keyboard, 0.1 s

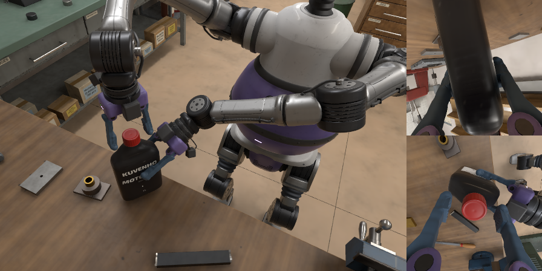R -136 470 427, 0 100 0, 82 0 58, 71. L -125 590 433, -73 48 -48, 55 0 -84, 55. Camera 713, 4 73 68, 100 -6 0

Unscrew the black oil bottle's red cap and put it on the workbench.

R> f2 x40 L> x10
